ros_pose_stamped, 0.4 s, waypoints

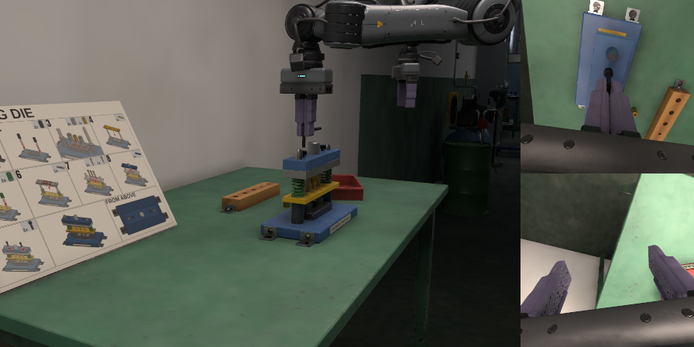R 245 -306 1091, 0 0 -100, 0 100 0, 94. L 593 296 1061, 0 0 -100, 90 -43 0, 5. Base. Camera 650 1328 1160, 3 -98 -18, -100 -3 0
right_pose: {position: {x: 0.2447, y: -0.3061, z: 1.0905}, orientation: {x: 0.000, y: -1.000, z: 0.000, w: 0.000}}
right_gripper: {position: 0.0940}
left_pose: {position: {x: 0.5930, y: 0.2961, z: 1.0610}, orientation: {x: -0.846, y: -0.533, z: -0.001, w: 0.001}}
left_gripper: {position: 0.0053}
base: {forward: 0.0000, left: 0.0000, turn_left: 0.000}

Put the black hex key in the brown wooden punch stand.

right_pose: {position: {x: 0.2448, y: -0.3061, z: 1.0906}, orientation: {x: 0.000, y: -1.000, z: 0.000, w: 0.000}}
left_pose: {position: {x: 0.5928, y: 0.2962, z: 1.0716}, orientation: {x: -0.846, y: -0.533, z: -0.001, w: 0.001}}
left_gripper: {position: 0.0000}
